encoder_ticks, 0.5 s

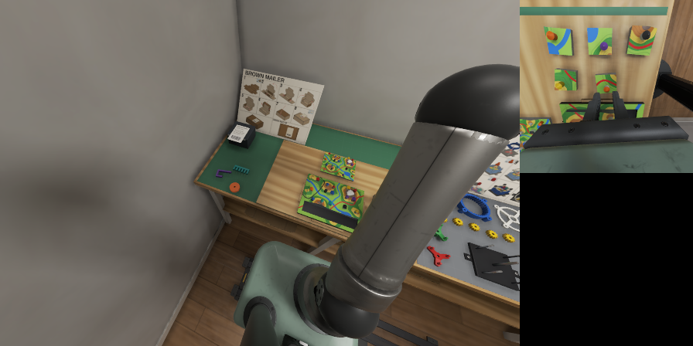R joints -6 32 -37 128 38 32 25, 391 -174 70, 0 0 -100, -100 -8 0, 22. Torso joints 526. Base. Camera -3 176 724, 51 20 -84, 37 -93 0
1984,2407,1624,3504,2475,2408,2329,22,526,0,0,2048

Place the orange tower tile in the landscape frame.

1998,2419,1638,3503,2489,2396,2316,22,526,0,0,2048
